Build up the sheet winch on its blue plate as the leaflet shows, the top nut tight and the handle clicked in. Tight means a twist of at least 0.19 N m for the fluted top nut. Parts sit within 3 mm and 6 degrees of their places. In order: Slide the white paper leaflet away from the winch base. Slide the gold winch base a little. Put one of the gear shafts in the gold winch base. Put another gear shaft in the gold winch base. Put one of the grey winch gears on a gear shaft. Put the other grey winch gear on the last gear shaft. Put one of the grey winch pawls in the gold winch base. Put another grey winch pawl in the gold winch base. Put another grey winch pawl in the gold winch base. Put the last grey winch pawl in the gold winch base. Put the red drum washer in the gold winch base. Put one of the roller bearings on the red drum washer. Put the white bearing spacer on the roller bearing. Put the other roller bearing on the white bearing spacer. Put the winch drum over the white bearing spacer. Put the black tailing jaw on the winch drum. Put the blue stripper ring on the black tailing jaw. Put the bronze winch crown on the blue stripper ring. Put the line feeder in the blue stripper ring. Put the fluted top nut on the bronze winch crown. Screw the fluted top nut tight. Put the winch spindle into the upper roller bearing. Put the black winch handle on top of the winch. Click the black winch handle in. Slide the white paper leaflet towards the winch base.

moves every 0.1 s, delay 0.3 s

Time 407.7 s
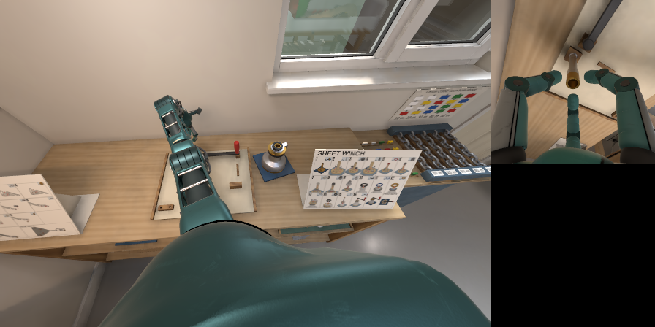C556 R427651392500600500508500400038t500473652i524514652m476514652e458596315

hold
hold
Rt500502500i498499500m502499500
Rt500504500i496498500m504498500
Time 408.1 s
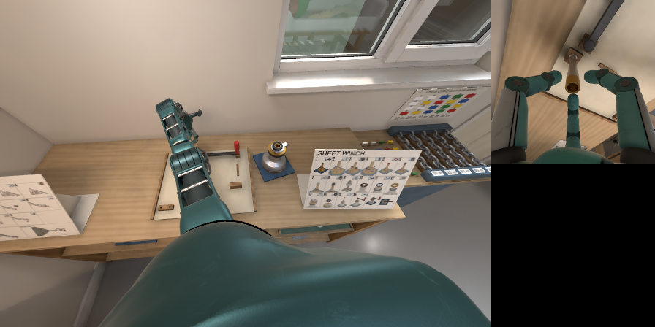C556 R427653392500600500508500400038t500473652i524514652m476514652e458597315

hold
Rt500504500i496498500m504498500
Rt500504500i496498500m504498500
Ri496498500m504498500
Rt500504500i496498500m504498500
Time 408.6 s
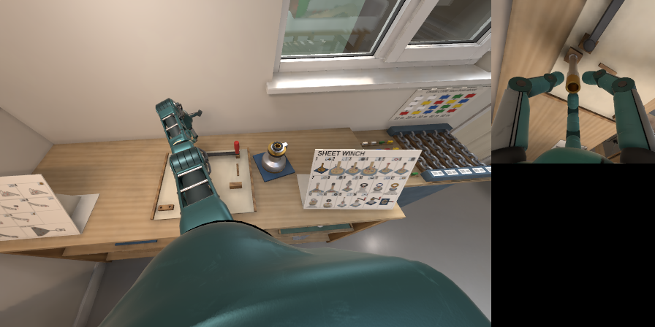C556 R427652392500600500508500400029t500477652i520512652m480512652e458597315

Rt500504500i496498500m504498500
Ri496498500m504498500
Rt500499500i501500500m504498500
Rt500506497i491495495m508495495
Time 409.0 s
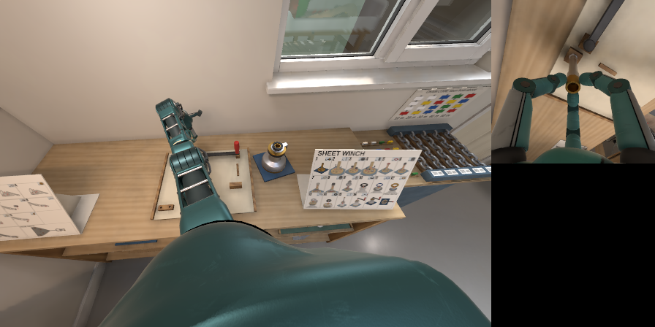C556 R427652392500600500508500400020t500481652i516509653m484509652e458597315

Rt500514493i482490489m516491490
hold
hold
hold
Ri484490491m513492492
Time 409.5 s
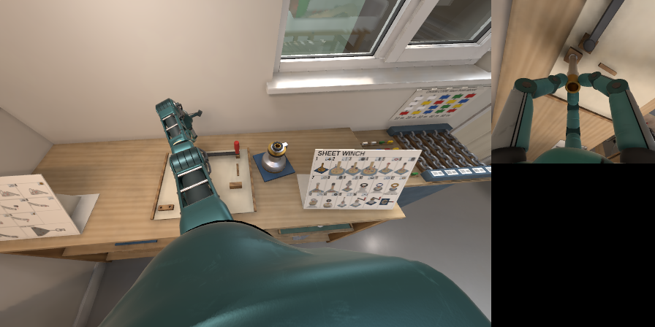C556 R427653392500600500508500400016t500482652i515508652m487507651e458597315

R500494500i484490491
R500486500
R498475498499500500500t500514493i483489490m514491491
R495467494498500499500i483489490
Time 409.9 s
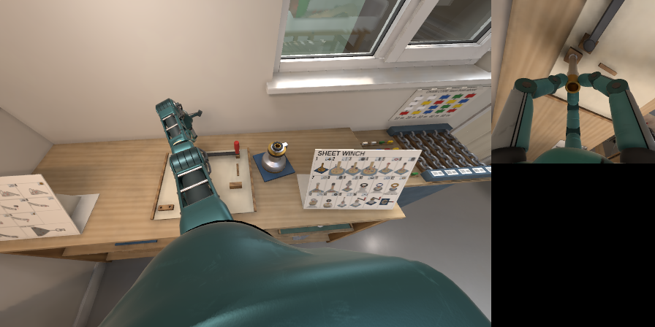C556 R427652392500600500508500400016t500482652i515508652m487507651e458597315

R491460488497499499500t500516492i481488488m517490489
R488456483496499498500t500518491i479486486m519489488
R487453480i478485485m519488487
R487454479498499499500i478485485m519488487
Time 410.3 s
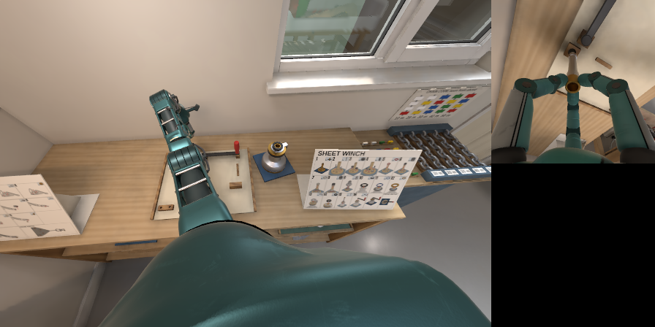C556 R425641389501600498508498400016t500482652i515508652m487507651e456594315

R488457479t500519490i478485485
R489460481500499500500i478485485
R492467484501499501500i478485485
R495475487i478485485
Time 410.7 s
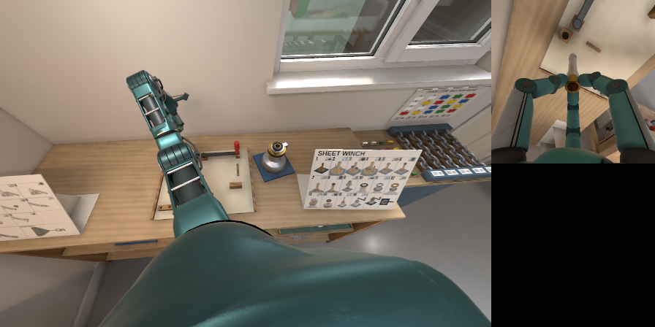C556 R420622381502600495510495401015t500482652i514508652m488507651e451590314

R497484492501500500500i479485485
Ri479485485
R500497499500500500500i479485485
Ri479484485
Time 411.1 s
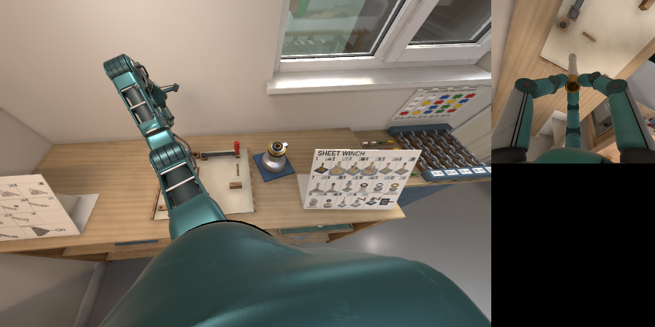C556 R417612376501600497510497401015t500482652i514508652m488507651e448589313

Ri479484485
Ri479484485m518488488 B500500497
Ri479484485m518488488 B500500490
Ri479484485m518488488 B500500478
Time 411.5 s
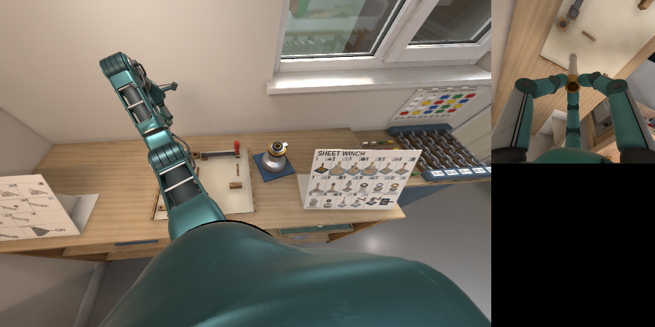C556 R417611376501600497510497401015t500482652i514508652m488507651e448589313

R502499501i479484485m518488488 B500500465
Ri479484485m518488488 B500500453
Ri479484485m518488488 B500500444
Ri479483485m518488488 B500500435
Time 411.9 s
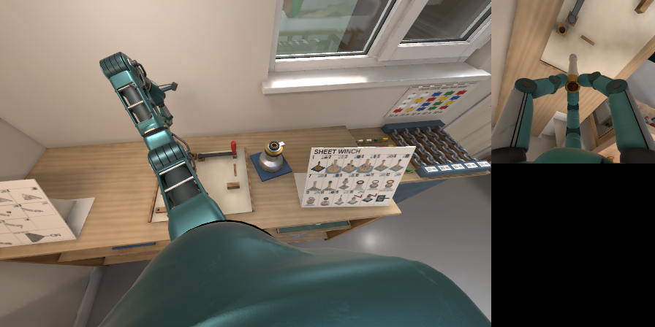C556 R417612376502600497510497401015t500482652i514508652m488507651e449589313

Ri479483485m518488488 B500500428
R501498500i480483485m518488488 B500500423
R502498500i480483485m518488488 B501500420
Ri480483485m518488488 B501500418
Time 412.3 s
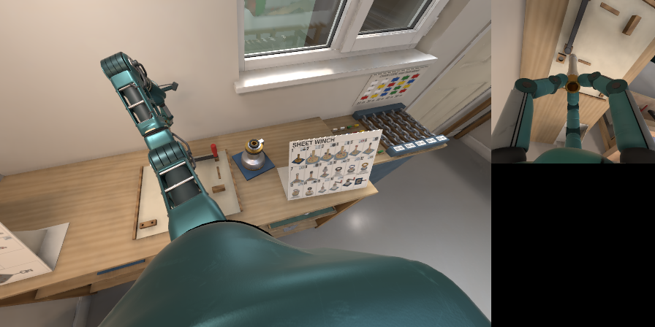C556 R417612376501600497510497401015t500482652i514508652m488507651e449589313

Ri480483485m518488488 B501500417
Rt501519490i480483485m518488488 B500500419
Rt501519490i480483485m518488488 B500500423
Rt501519490i480483485m518488488 B501500429
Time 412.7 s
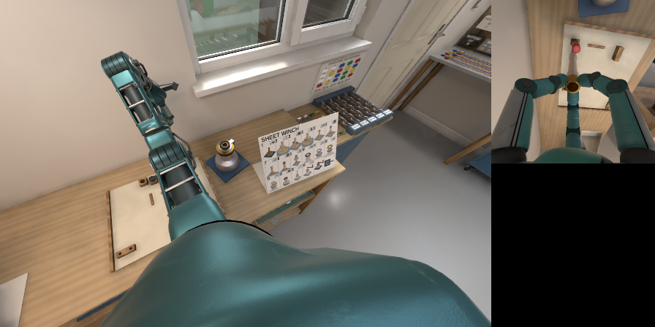C556 R417612376501600497510497401015t500482652i514508652m488507651e449588313

Rt501519490i480482485m518488488 B501500436
R499499499i480482485m517488488 B501500445
Ri480482485m517488488 B500500455
R499499498i480482485m517488489 B500500466
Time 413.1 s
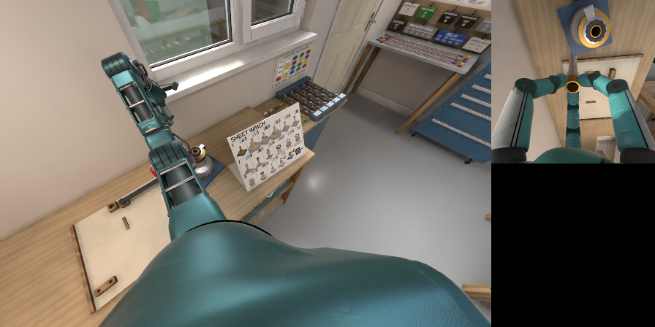C556 R417611376501600497510497401015t500482652i514508652m488507651e449589313

Ri480482485m517488489 B500500478
R499498498i480482485m517488489 B501500490
R498498499t501520489i480482485m517488488
Rt501520489i480482485m517488489
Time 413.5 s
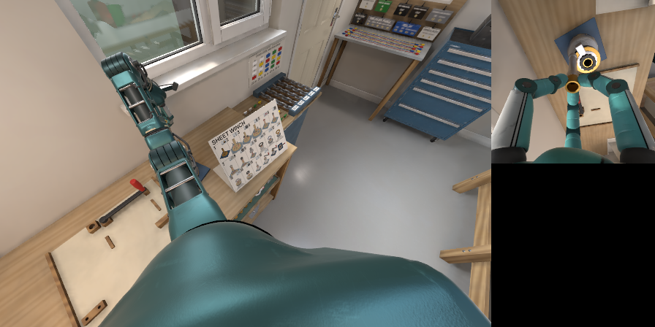C556 R417612376501600497510497401016t500482652i514508652m488507651e448589313

R499499500t501520489i480482485m517488489
Ri480482485m517488489
Rt501520490i480482485m517488489
Rt501520490i480482485m517488489
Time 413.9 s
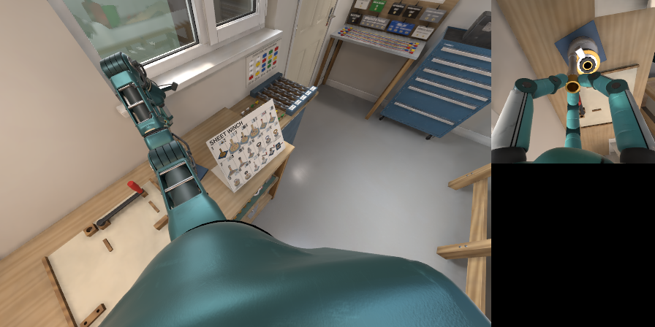C556 R417612376501600497510497401015t500483651i514508652m488507651e449589313

Rt501519490i480482485m517488489
Rt501519490i480482485m517488489
Rt501519489i480482485m516488489
Rt501520489i480481485m516488489
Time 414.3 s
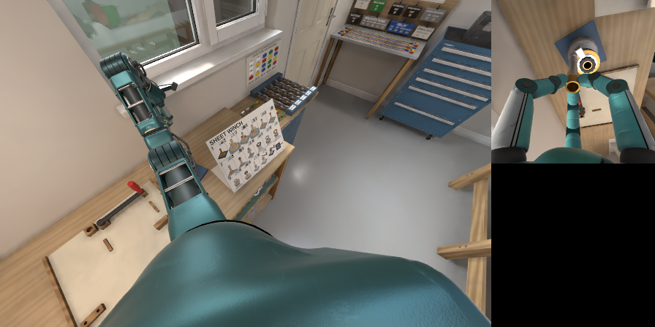C556 R417612376501600497510497401015t500483652i514508652m488507651e448588313

R501497496t501520489i480481484m516488489
R500496490t501519490i480481485m516488490
R500494482501499500500t501519490i480481485m516488490
R500492473t501519490i480481485m516488490
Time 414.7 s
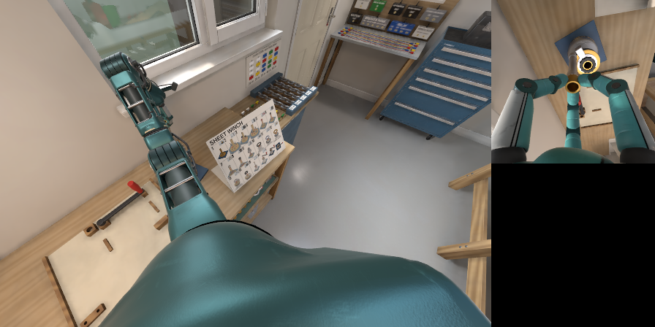C556 R417611375501600497510497401015t500483652i514508652m487507651e448589313

R501493470501499500500i480481484m516488489
R502495472501498501500t501519489i480481484m516488489
R502499479501498501500t501519489i480481484m516488489
R502506489t501519490i480481485m516488490
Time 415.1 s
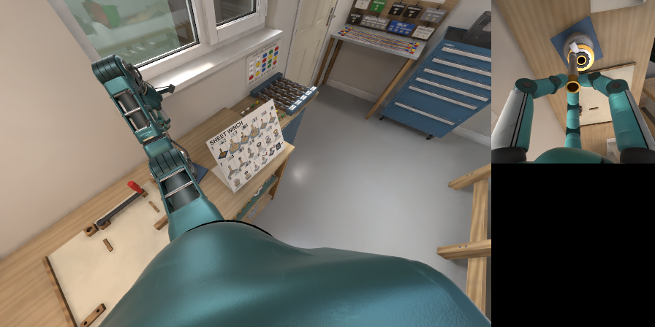C556 R417609366501600499511499401016t500483652i514508652m487507651e447595309

R501508496t501519490i480481485m516488490
R500505499t501519490i480481485m516488490
Rt501519490i480481485m516488490
Rt501519490i480481485m516488490
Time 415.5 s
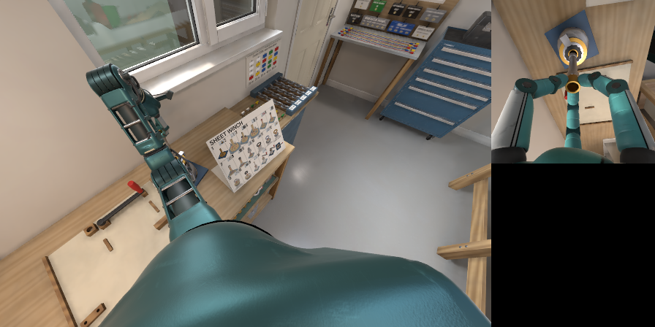C556 R417611360500600500513500401016t500483651i514508652m487507652e447601306

Ri480481484m516488489
Rt501519489i480481484m516488489
Rt501519489i480481484m516488489
R500501500t501519490i480481485m515488490
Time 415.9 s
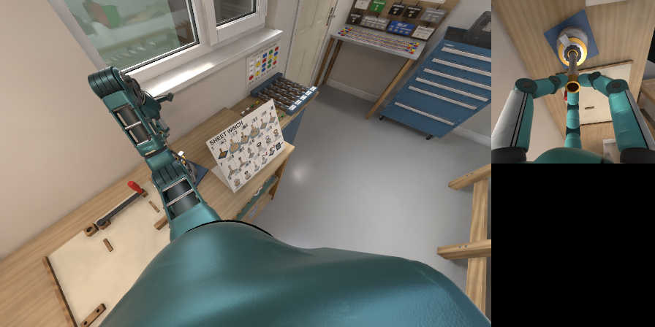C556 R417611360500600500513500401016t500483651i514508652m487507652e447601306

R499503499t501519490i480481485m515488490
R498504499t501519490i480480485m515488490
R498504499t501519490i480480485m515488490
R499505499t501519490i480480485m515488490
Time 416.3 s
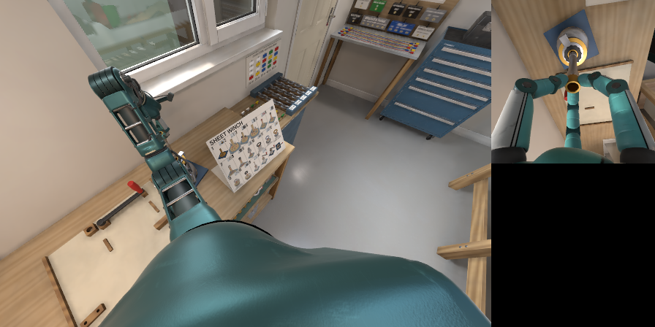C556 R417612360500600500513500401015t500483651i514508652m487507652e447601306

R500505499t501519490i480480484m515489490
R501504500t501519490i480480484m515489490
R501503500t501519490i480480484m515489490
Rt501519490i480480484m515489490
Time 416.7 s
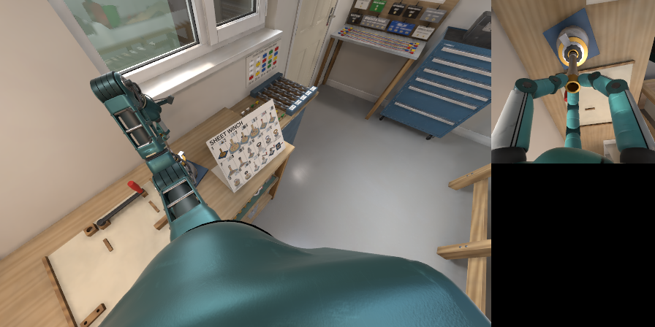C556 R416615360500600500513500401016t500483651i514508652m487507652e447603305

Rt501519490i480480484m515489490
R500499500t501519489i480480484m515489490
Rt501519489i480480484m515489490
R501501499t501519490i480480484m515489490
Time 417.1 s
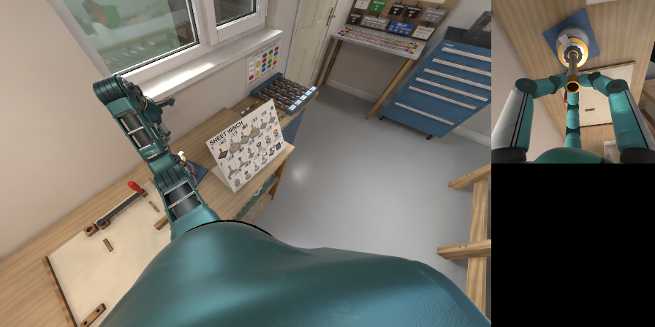C556 R417616360500600500513500401016t500483651i514508652m487507652e448604305

R501506499500500501500t501519490i480480484m515489490
R501512499t501519490i480480484m515489490
R501516500t501519490i480480484m515489490
R501520500t501519490i480480484m515489490
R500523500t501519490i480480484m514489490
R500526499t501519490i480480484m514489490
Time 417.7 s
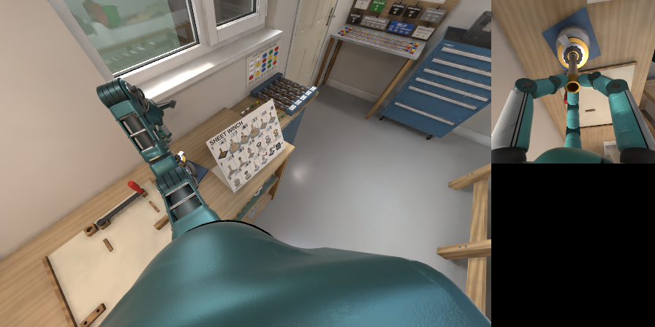C556 R417620360499600500513500401016t500483651i514508652m487507652e449607303

R500526499t501519490i480480484m514489491
R500526499t501519490i480480484m514489491
R500524500t501519490i480479484m514489491
R500522500t501519490i480479484m514489491
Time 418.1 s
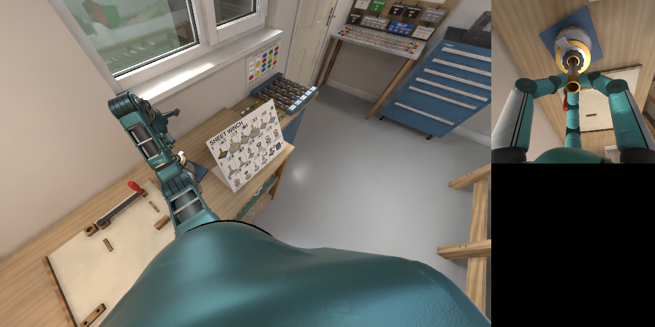C556 R417630360499600499513500401016t500483651i514508652m487507652e451613300

R501520500501500500500t501519490i480479484m514489491
R501517500t501519490i480479484m514489491
R501515500t501519490i480479484m514489491
R501511500t501520489i481479484m514489491
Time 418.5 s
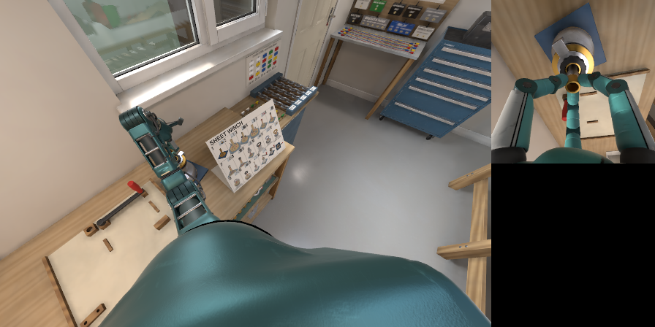C556 R417640360499600500513500401016t500483651i514508652m487507652e454617297

R501506501t501519490i480479484m514489491
R500501501t501519490i480479484m514489491
Rt501520489i480479484m514489491
Rt501520489i480479484m514489491
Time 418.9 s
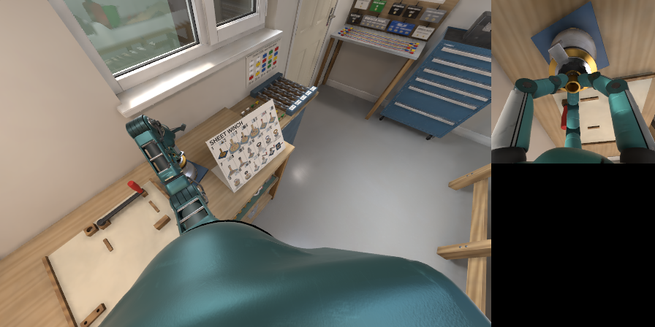C556 R417646360500600500513500401016t500483651i514508652m487507652e455619296

R501499501t501511494i488489492m508494495
Rt500501500i499499500m501499500
Rt500499500i501500500m499500500
Rt500499500i501501500m499500500
R500499500t500498499i501501499m499501499
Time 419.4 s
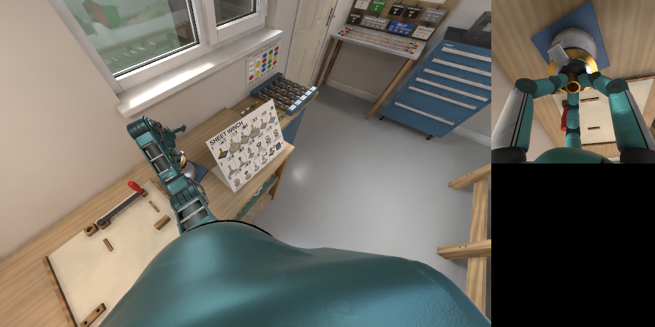C556 R417647360499600500513500401017t500483651i515509652m487508652e455620296

Rt500497500i502501499m499501499
Rt500492500i507504500m491505499
Rt500486501i512507501m487508501
Rt500483501i515509501m484509501
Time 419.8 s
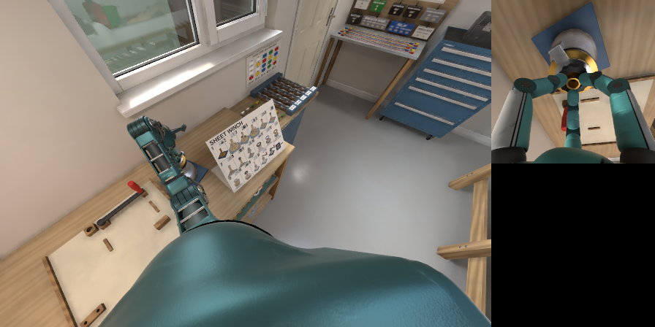C556 R417646361499600500513501401021t500480651i517510652m485509652e455619296

Rt500482500i516509500m484509500
Rt500485500i514508500m486508500
Rt500491500
hold
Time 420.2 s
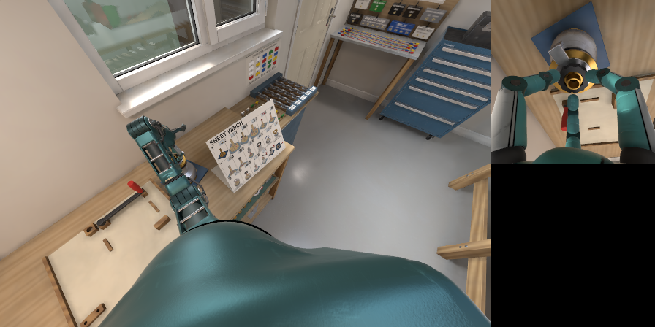C556 R417646361499600500513500401053t500464653i530517653m470517653e455619296

hold
hold
hold
hold
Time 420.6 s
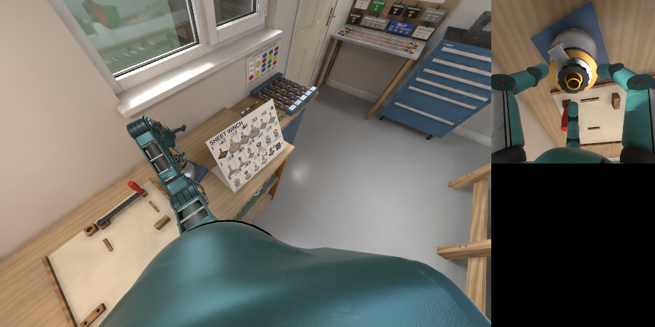C556 R417646361499600500513500401078t500452652i541524653m459524652e455619296

hold
R500495500
R500486500
R500485500
R501495500500499499500
R501504500
hold
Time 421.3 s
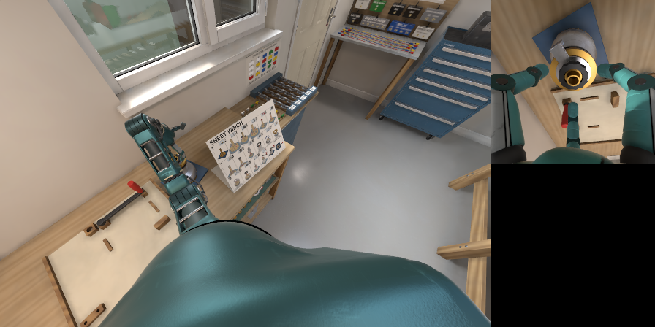C556 R417642361499600501513501401078t500452652i541524653m459524652e454618297

R500502500
hold
hold
R500507500
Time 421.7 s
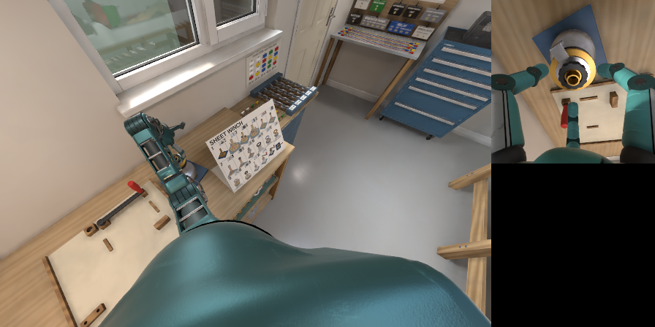C556 R417643361500600500514500401078t500452652i541524653m459524652e454618297

R500514500
R500518500
R500517500500501500500
R500512500500502501500
R500507500500503501500
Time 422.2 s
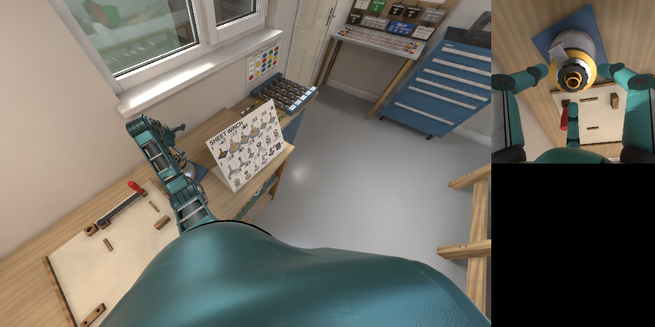C556 R417647361500600500514500401078t500452652i541524653m459524652e455620296

R500502500500504500500
R500501500500504500500
R500500500500505500500
R500500500500505500500
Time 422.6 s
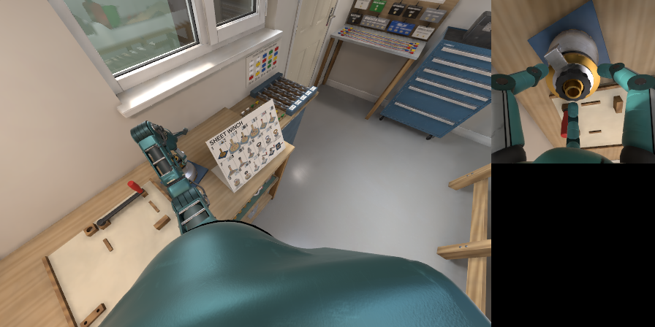C556 R417652361500600500511500401078t500452652i541524653m459524652e455621295

R500499500500505500500
R500500500500504500500
R500500500500504500500
R500500500500505500500
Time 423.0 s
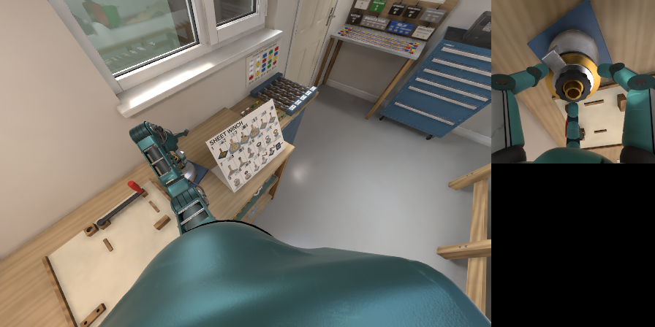C556 R417652361500600500504500400078t500452652i541524653m459524652e455620295

R500500500500505500500
R500500500500505500500
R501500500500505500500
R501500500500504499500
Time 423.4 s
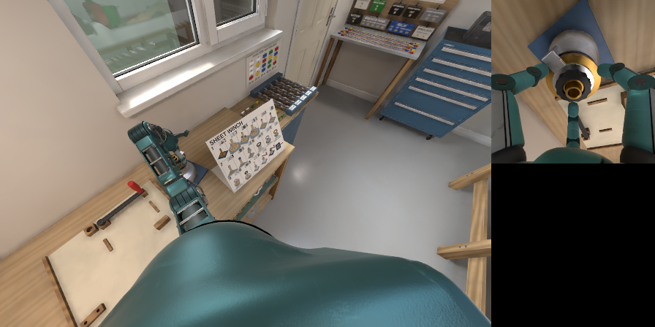C556 R417652361499600500497500400079t500452652i541524653m459524652e454620295

R500500500500504500500t500501500
R500500500500503500500
R500500500500499500500
R500499500500496500500
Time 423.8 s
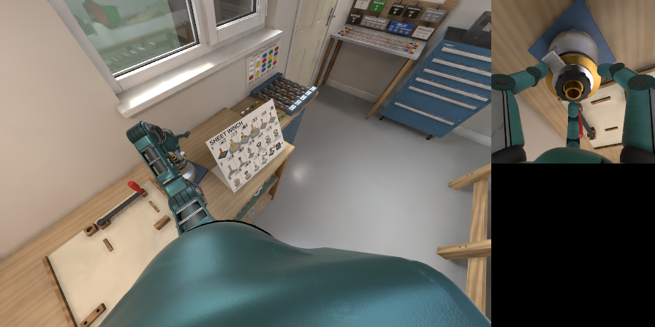C556 R417652361500600500491500400079t500452652i541524653m459524652e453619295

R500499500500494500500
R500498500500494500500
R500492500500496500500
R500485500500498500500
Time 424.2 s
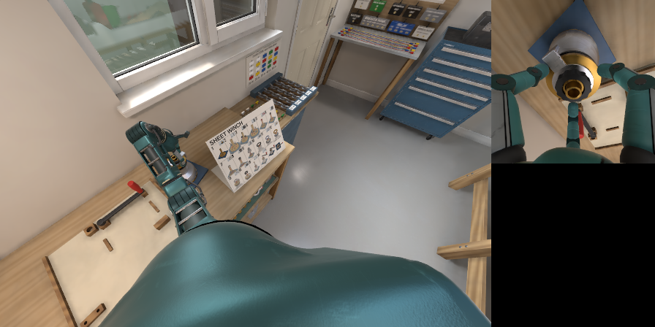C556 R417651361500600500493500400078t500453652i541524653m459524652e454620295

R500481500
R500483500
R501489500
hold
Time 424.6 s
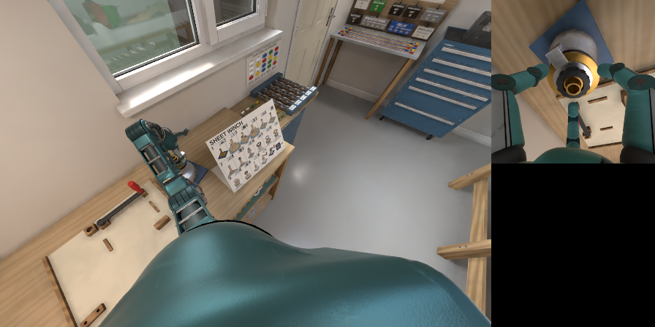C556 R417647361500600500498500400078t500453652i541524653m459524652e453618296

hold
hold
R493495495501497500500t500506500i495497500m505497500
R486490489502494501500t500511500i490494500m510494500
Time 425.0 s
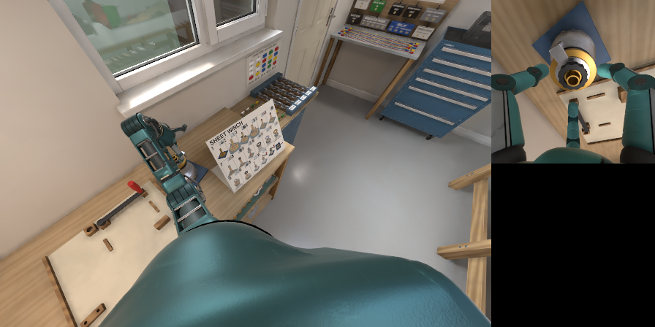C556 R417644361500600500498500400078t500453652i541524653m459524652e453617297

R477489481503490502500t500512500i489494500m510494500
R470491474503487502500t500504500i497498500m503498500
R463495469504485502500t500506499i492495498m508496498
R459499467504485501500t500502500i497499500m502499500
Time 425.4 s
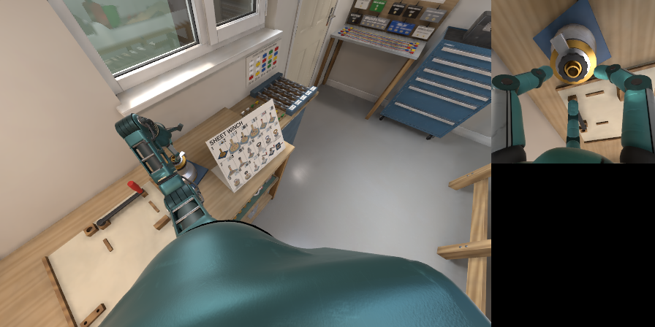C556 R412641357498600503506503400059t500463653i533519653m467519653e450618294

R458504465503485501500t500503499i496498499m503498499
R458506464503485501500t500510497i488493496m512493496
R460510464503485501500t500501500i498499500m502499500
R461512464503485501500t500507498i491495497m509495497
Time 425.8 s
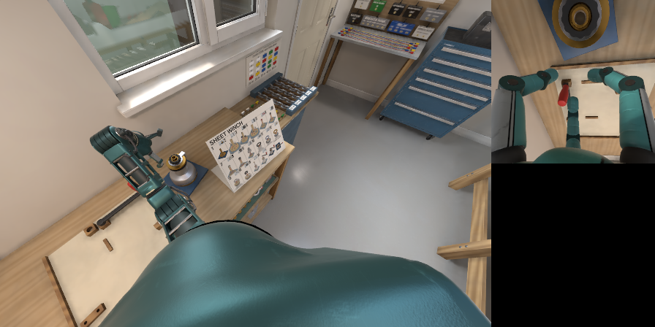C556 R396640344496600507527508404050t500467652i528516652m471517652e445620286

R461515465502485500500t500496502i506503502m495503502
R461518466502484500500m495503502
R462524470501484500500
R464530473500484499500
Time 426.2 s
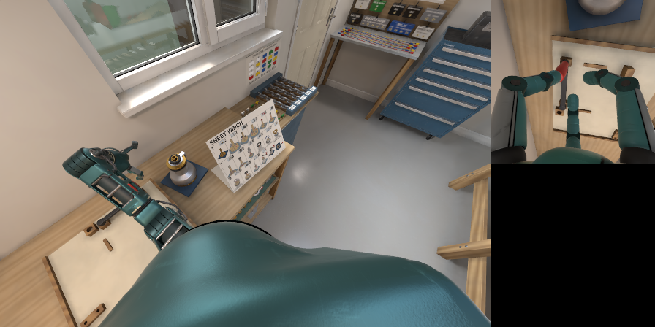C556 R379645329494599510547512413034t500473651i521512650m478512650e440622277

R467536479499485499500
R471540484499486499500
R478540489498488499500
R485537492498491500500
